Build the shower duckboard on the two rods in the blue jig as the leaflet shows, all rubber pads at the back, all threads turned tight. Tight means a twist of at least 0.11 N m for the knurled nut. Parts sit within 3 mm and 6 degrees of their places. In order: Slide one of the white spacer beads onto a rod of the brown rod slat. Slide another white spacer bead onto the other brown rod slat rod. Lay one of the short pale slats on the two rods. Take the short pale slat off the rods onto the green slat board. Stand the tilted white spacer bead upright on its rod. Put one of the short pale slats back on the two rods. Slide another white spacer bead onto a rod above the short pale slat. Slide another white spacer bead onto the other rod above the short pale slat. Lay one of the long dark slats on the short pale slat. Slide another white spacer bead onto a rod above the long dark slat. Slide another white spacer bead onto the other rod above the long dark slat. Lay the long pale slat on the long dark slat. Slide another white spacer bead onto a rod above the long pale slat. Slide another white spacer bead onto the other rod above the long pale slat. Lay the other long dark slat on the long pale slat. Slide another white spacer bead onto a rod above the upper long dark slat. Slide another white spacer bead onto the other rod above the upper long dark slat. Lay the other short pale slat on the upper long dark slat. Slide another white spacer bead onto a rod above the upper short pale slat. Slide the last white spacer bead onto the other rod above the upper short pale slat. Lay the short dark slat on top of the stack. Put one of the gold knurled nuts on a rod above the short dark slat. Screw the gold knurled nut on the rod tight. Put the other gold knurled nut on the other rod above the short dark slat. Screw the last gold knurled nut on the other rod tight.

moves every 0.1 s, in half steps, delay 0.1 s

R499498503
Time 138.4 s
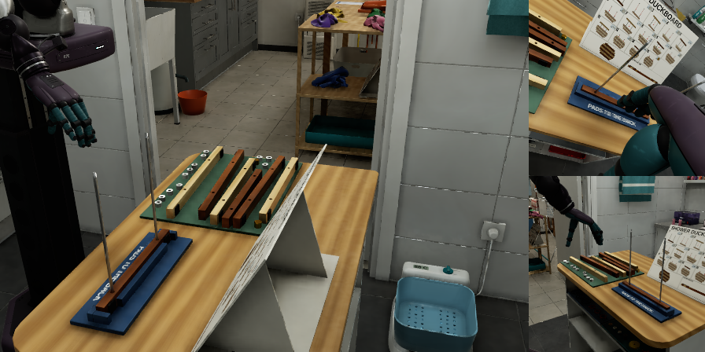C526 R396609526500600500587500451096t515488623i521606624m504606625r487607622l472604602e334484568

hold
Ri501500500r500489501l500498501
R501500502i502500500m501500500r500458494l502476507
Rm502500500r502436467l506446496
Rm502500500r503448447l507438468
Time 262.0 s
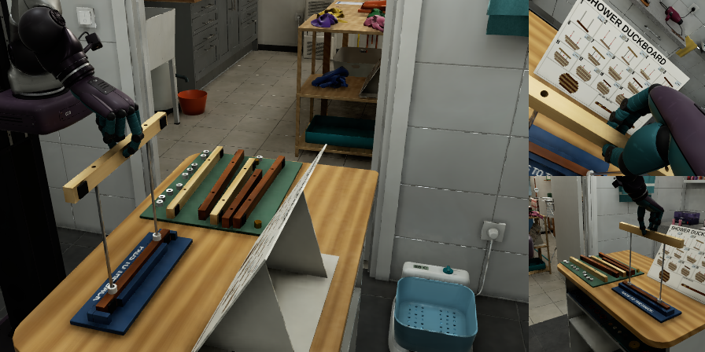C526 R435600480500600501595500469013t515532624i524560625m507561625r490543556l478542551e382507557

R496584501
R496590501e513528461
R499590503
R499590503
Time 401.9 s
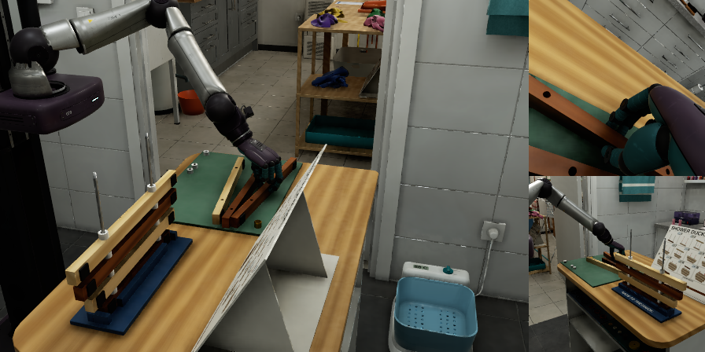C526 R503664571504600498591495458014t515531625i524560626m506560626r490540565l479539559e430562637

Rt502518494i499492497m500491496l501500497
Ri499491497m499490496r500500497
Rr500500497l501500497
hold
Rr500500497l500500498
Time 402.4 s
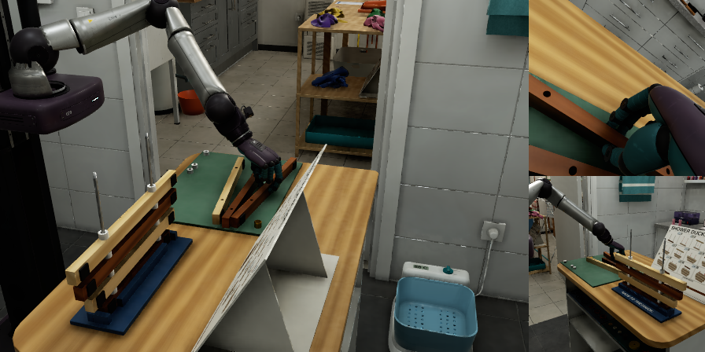C526 R503665571504600498591495458013t515532624i524560625m506560626r490540561l479539556e430562637

Rl500500498
hold
R497496499t501518494r500501498l500501498
R497486499
R497472499
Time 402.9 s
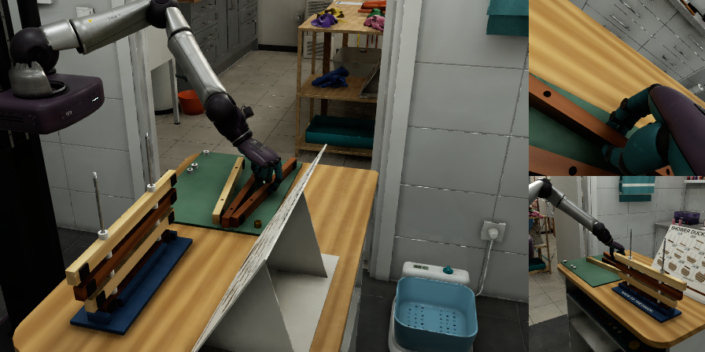C526 R503663571504600498591495458013t515532624i524560625m506560626r490541558l478540552e430562637

R497448499r500501499l500501499
R494426496
R486410484e479430491
R473406467502498499500r499501499l500501499
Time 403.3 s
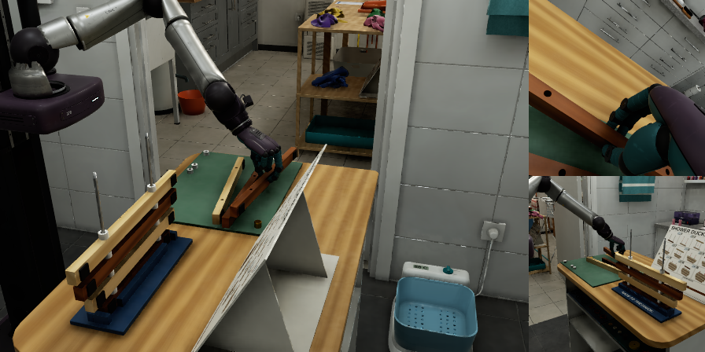C526 R502653571505600498591495458013t515532624i524560625m506560626r490541557l478541552e428552636

R458412445502496499500
R446420428500496500500
R437426417500496500500
R435428417500496500500e492454460
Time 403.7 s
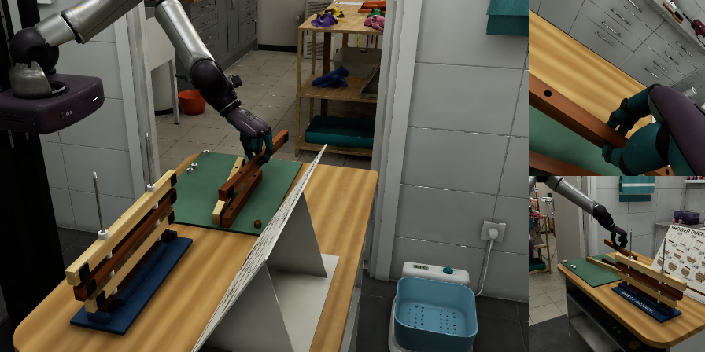C526 R494638559505600498592495460013t515532624i524560625m506560626r490542556l478542551e425541631

R436428415500496500500e493456458
R437428417500496500500e491456454
R436426415500496500500e490456450
R434426416500496500500e489458448
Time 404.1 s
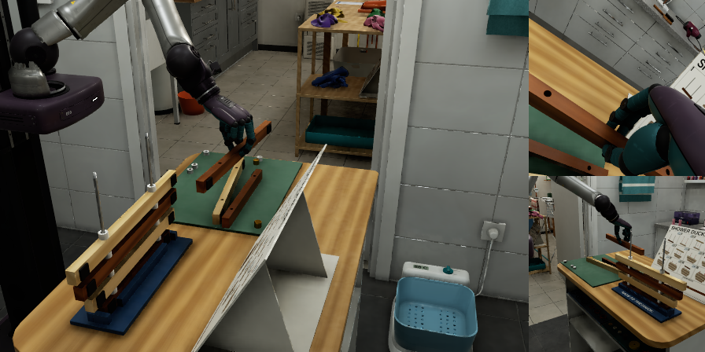C526 R481623542505600498593494463013t515532624i524560625m506560626r490542556l478542551e423532623

R435426417500496500500
R435428417
R434428416501496502500
R434430416501496502500e490472440
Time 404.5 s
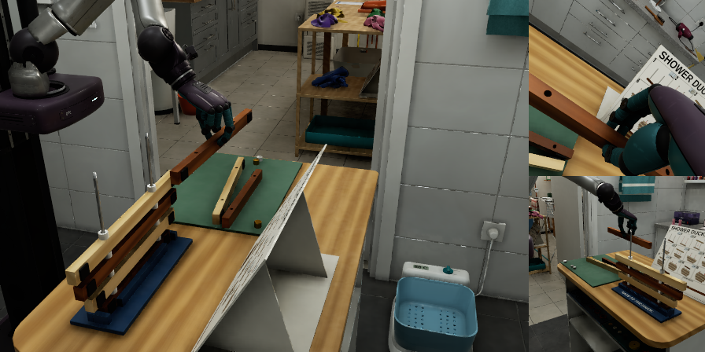C526 R470610527505600498594495465013t515532624i524560625m506560626r490542556l478542551e420525613

R434432414500496500500e492478437
R434436414500496500500e493482434
R432440410502496499500e492484426
R430444409500496500500e492488422
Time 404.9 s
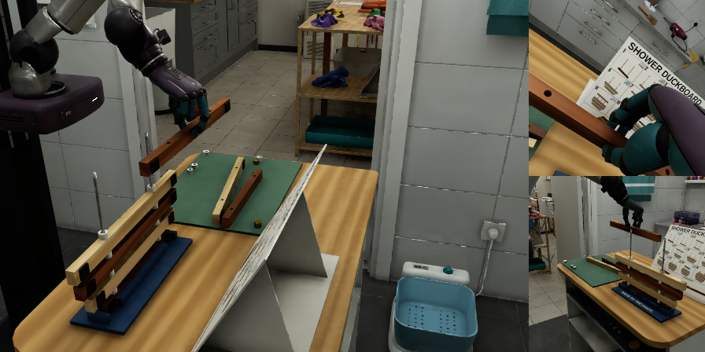C526 R460600513505600498594495468013t515532624i524560625m506560626r490542556l478542551e419521601

R429448407500496500500e492492420
R427452408500496500500e492496415
R427458406500496500500e490500410
R427464406500496500500e487504409
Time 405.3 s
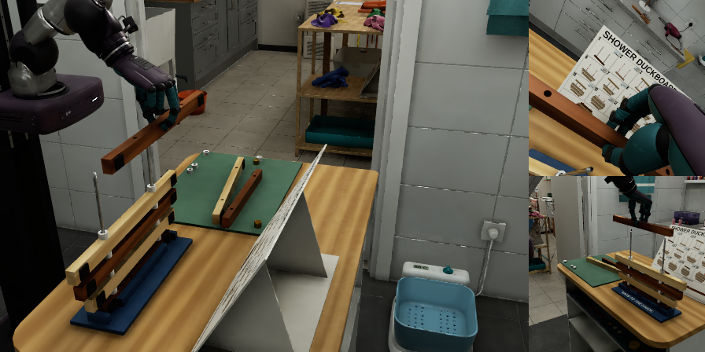C526 R445591494505600499595495470013t515532624i524560625m506560626r490542556l478542551e417519586

R434474414e489510412
R443486427500498500500e490514422
R461504453
R478514474499498498500
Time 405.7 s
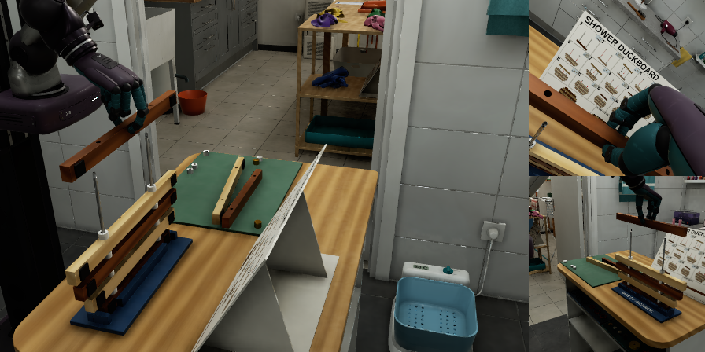C526 R436589482504600499596495472013t515532624i524560625m506560626r490542556l478542551e415521572

R490512491
R496506500
hold
R498500501
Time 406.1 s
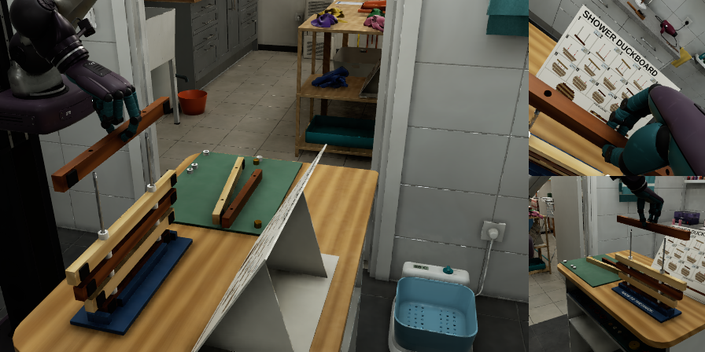C526 R436591480505600499596495472013t515532624i524560625m506560626r490542556l478542551e415522570

R498498501i498491497m500491497r500501500
hold
hold
hold
hold
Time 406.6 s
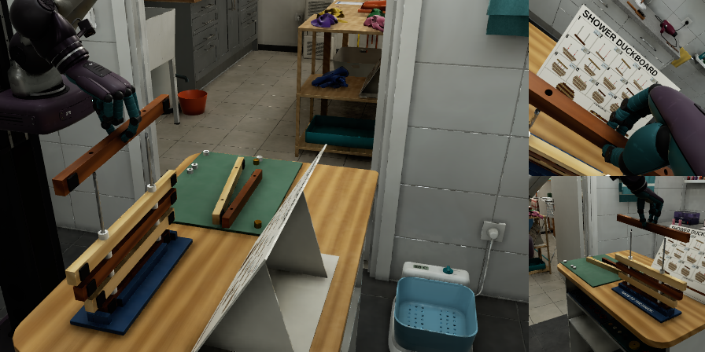C526 R435591480505600499596495472013t515532624i524560625m506560626r490543556l478542551e415522570

R500498504
hold
hold
hold
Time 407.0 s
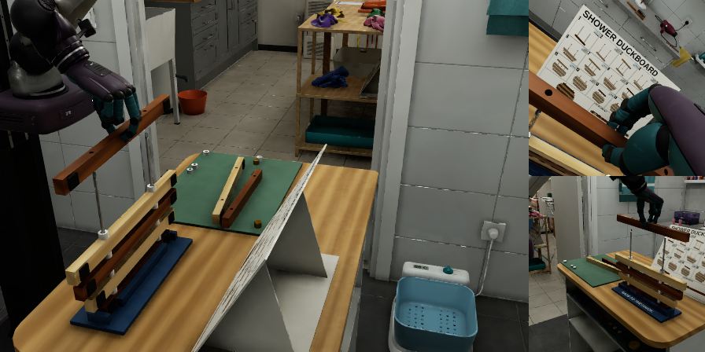C526 R436591481505600499596495472013t515532624i524560625m506560626r490543556l478542551e415522571

R496502501496500501500
R496508501493500503500
R497508503492500501500
R497508503
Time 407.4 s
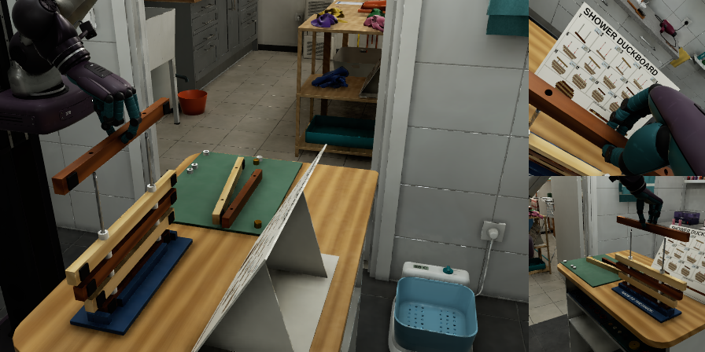C526 R436592481504600495596495472013t515532624i524560625m506560626r490543556l478542551e416522572

R496508501
R498510501498500501500
R498512501
R499514503
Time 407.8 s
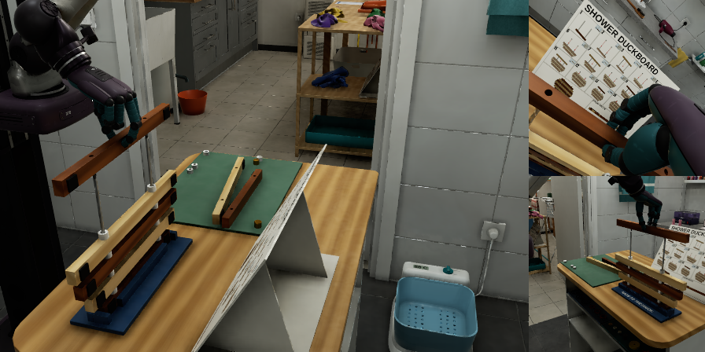C526 R435594481504600494596494472013t515532624i524560625m506560626r490543556l478542551e416522572

R499514503
R498512501
R498508501
hold
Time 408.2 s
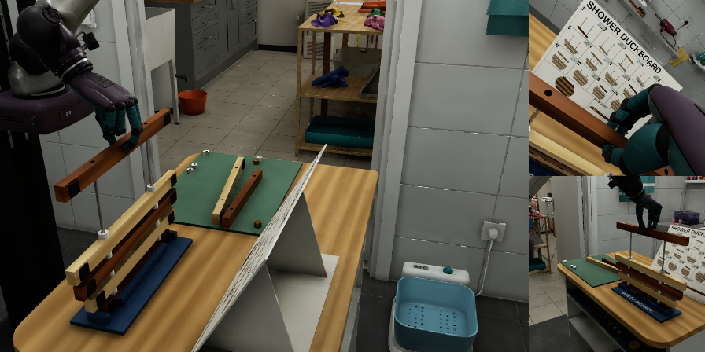C526 R435597481504600494596494473013t515532624i524560625m506560626r490543556l478542551e416523572

hold
hold
R496506501e507508497
R496520501e509514495
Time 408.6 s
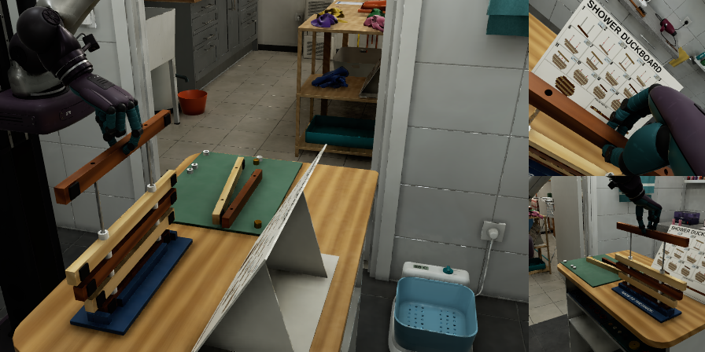C526 R435598481504600494596494472013t515532624i524560625m506560626r490543556l478542551e417523572

R498542501e513520489
R498560501e513524484
R498572501e516528481
R499578503e518532479
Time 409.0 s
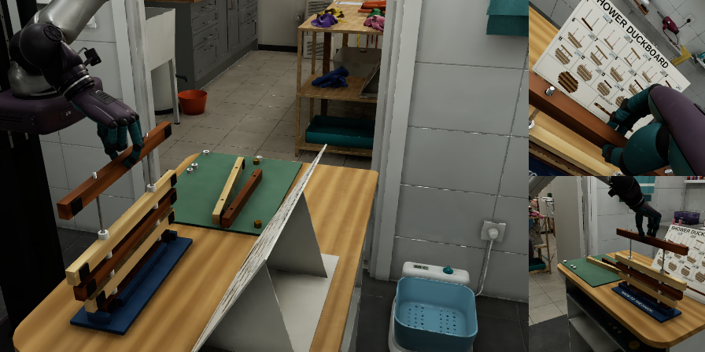C526 R435607481504600494596495472013t515532624i524560625m506560626r490543556l478542551e419527569

R499578503e518532479
R496572501e515532477
R496556501e511526483
R499538503e508520488
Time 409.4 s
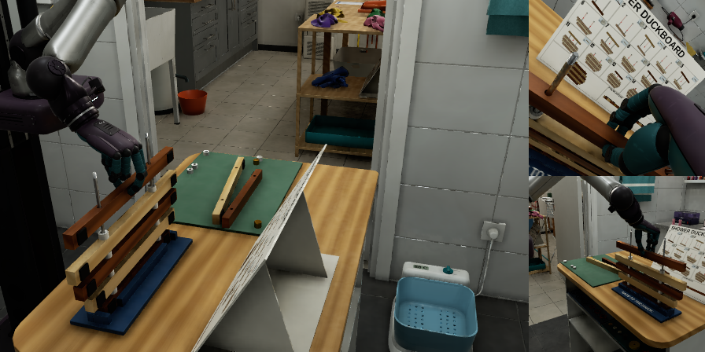C526 R435621481504600494596495473013t515532624i524560625m506560626r490543556l478542551e422533565

R499518503
hold
hold
R498498501
hold
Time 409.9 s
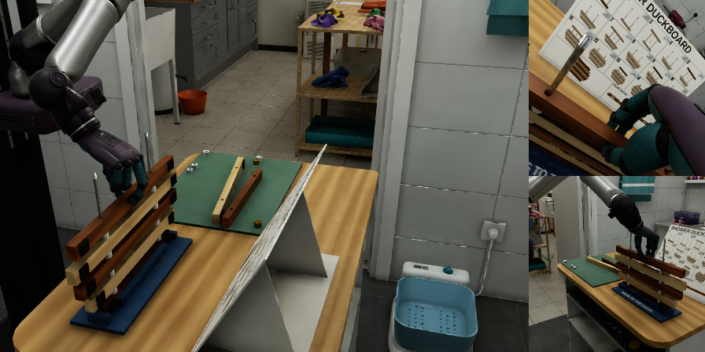C526 R435623481504600494596494473013t515532624i524560625m506560626r490543556l478542551e423534565

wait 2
Rt500509498i499496499m500495498
Rt499500500i500499500m500499500
Rt500498500i500502500m500502500
Rt500496500i500504500m500504500
Rt500494499i500507499m500509499r500499502l500499501
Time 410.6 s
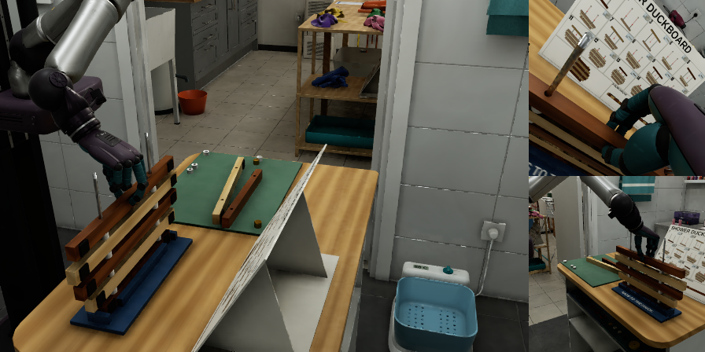C526 R435623481504600494596494472017t515529625i524561626m506561627r490543556l478542551e423534565

Ri500506500m500507499r500498504l501497503
Rt500498500m500504499r500499503l500499504
Rr500499506l501499503
R499492503l501499506
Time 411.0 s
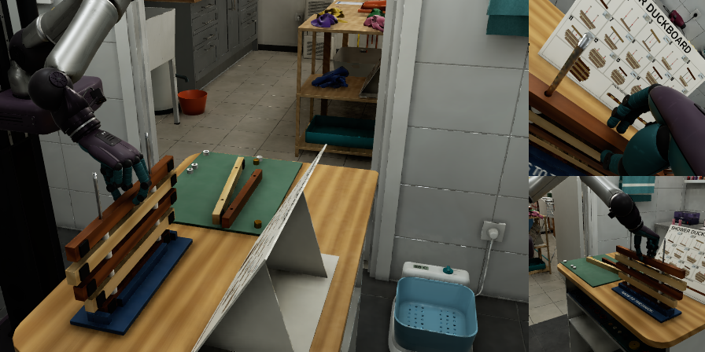C526 R435623481504600494596494473028t515525624i524568625m506568625r490541560l478540554e423534565

R499480503r500499505
R504462505r500500502
R514448510t500501500r500500502
R537450520502502499500
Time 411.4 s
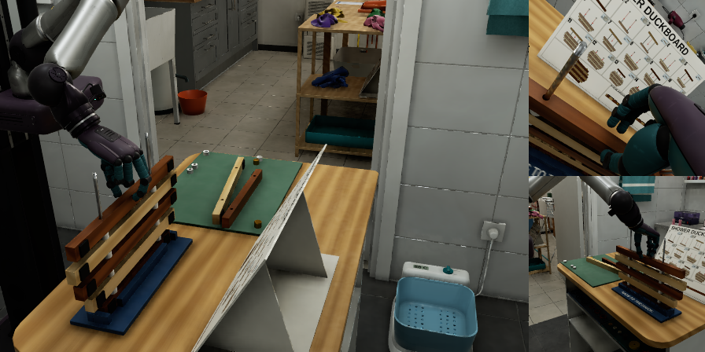C526 R436618481504600494596494472027t515525625i524568625m506568625r490540565l479539559e421531567

R565466536e511488552
R589484550504504500500e520500561
R605494559e524506566
R612498561504504500500e524508564
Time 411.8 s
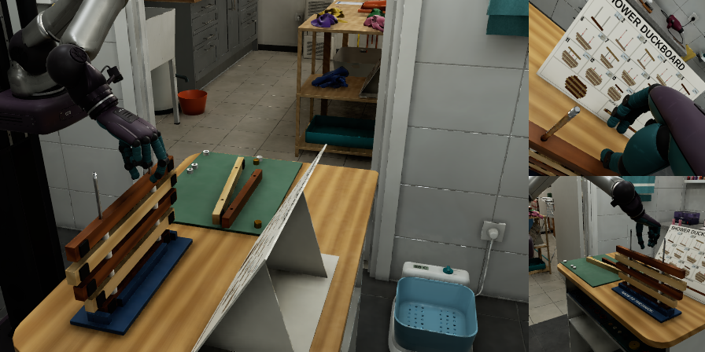C526 R448613488504600496595495471027t515526625i524568625m506568625r490540566l479539559e424530577

R613498563e523512562
R610502566502504499500e520514561
R604506574502504499500e517514564
R593512585504504499500e512512568
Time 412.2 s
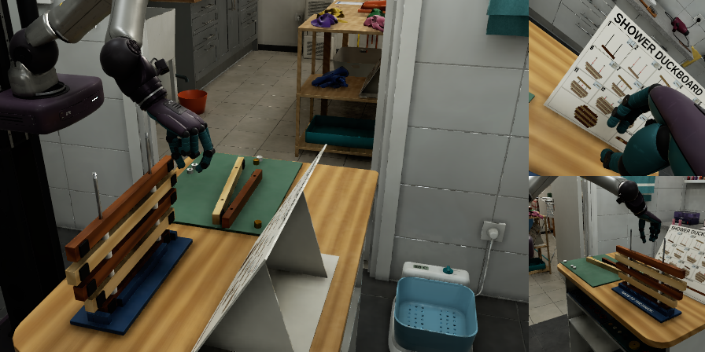C526 R469614499504600497595496469027t515526625i524568625m506568625r490540566l479539559e428532589

R581518596504504499500e510510573
R565524606504504499500e503506578
R549530614504504500500e498502582
R533536618504504500500e490500583
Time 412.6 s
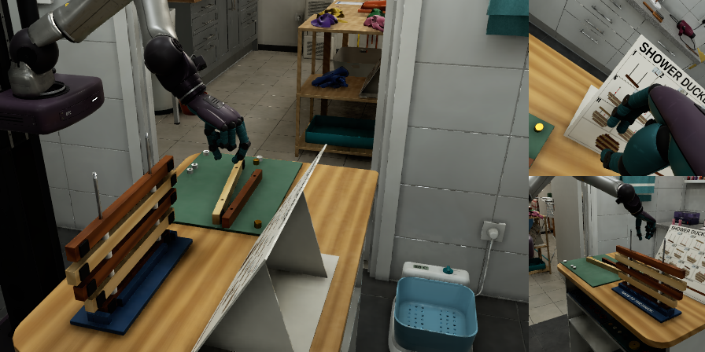C526 R484617517504600500594496466027t515526625i524568625m506568625r490540566l479539559e428533602

R521538620504504500500e486498584
R513540621504504499500e482500584
R511540622504504499500
R511542622
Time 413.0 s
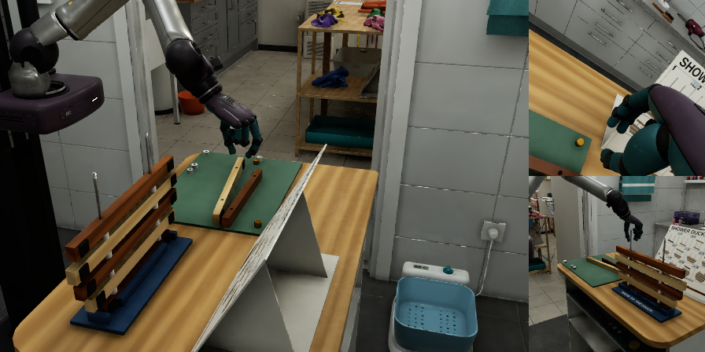C526 R488624540504600502593497463027t515526625i524568625m506568625r490540566l479539559e425533618

R511540622503504501500e475506576
R511540622504504500500e474510574
R511540622e473512572
R510542620504504499500e473514565
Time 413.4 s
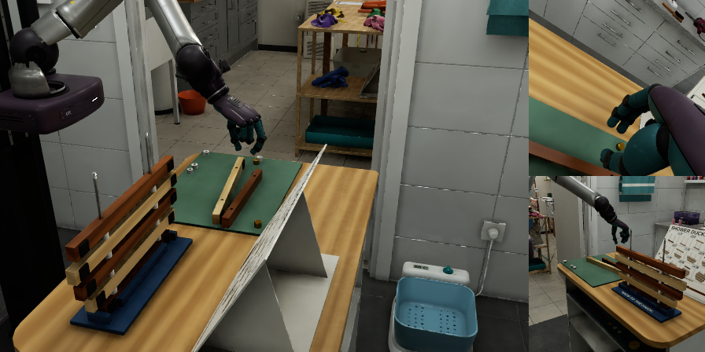C526 R491632562504600504592498461027t515526625i524568625m506568625r490540566l479539559e420534631

R511540622504504499500e472514564
R510540620504504500500e473516559
R511540622
R513542621503504501500
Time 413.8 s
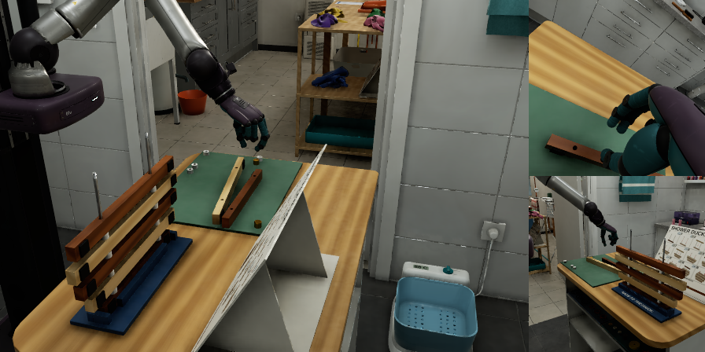C526 R493640585504600507591499459027t515526625i524568625m506568625r490540566l479539559e415536642

R513540621504504499500
R511540622504504499500
R511540622504502499500e480520537
R510544614504502499500e482534543
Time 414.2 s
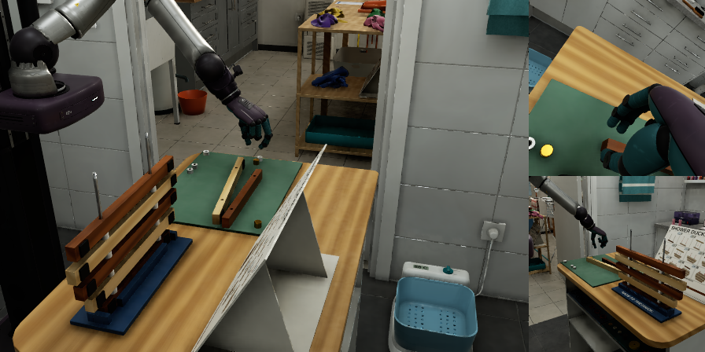C526 R496649610505600509590500457027t515526625i524568625m506568625r490540566l479539559e411539649

R508552597504502499500
R505552571
R502544540502502499500
R499530515
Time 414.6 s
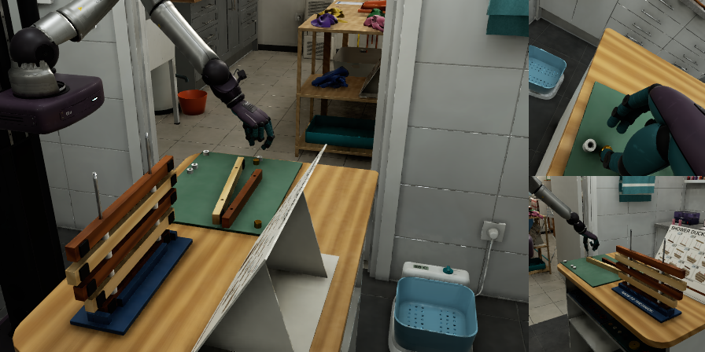C526 R497657624505599510590500456027t515526625i524568625m506568625r490540566l479539559e410547656

R498516505
hold
hold
hold
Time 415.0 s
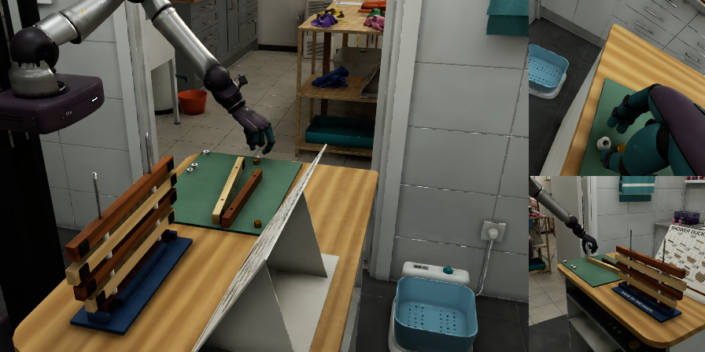C526 R497660626505599510589500455027t515526625i524568625m506568625r490540566l479539559e410548656

hold
hold
R498498494
hold
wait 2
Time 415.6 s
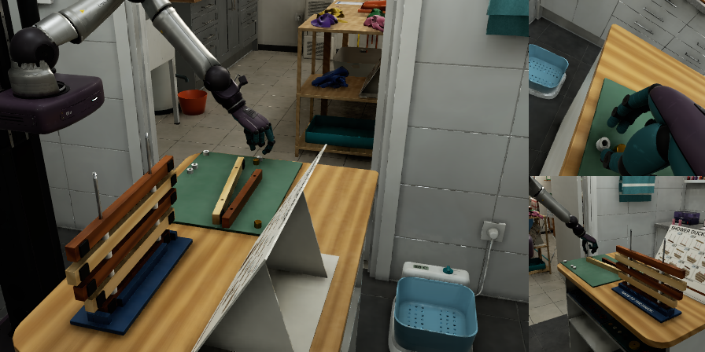C526 R498660625505599510589500455027t515526625i524568625m506568625r490540566l479539559e411548655

R497506497
R497514497
R497524497
R499528496
R499526498
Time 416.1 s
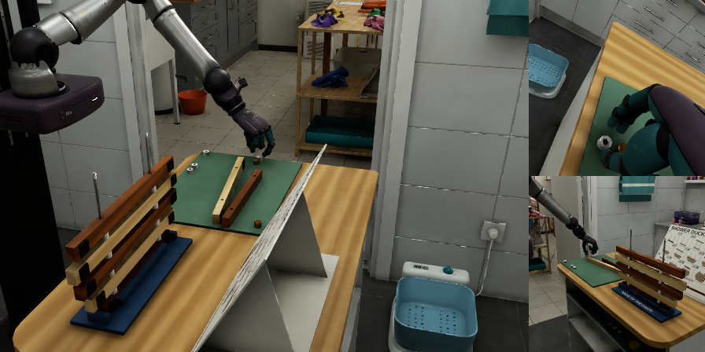C526 R497664625505599510589500455027t515526625i524568625m506568625r490540566l479539559e412550655

R497520499500500500500
R497512499
hold
hold
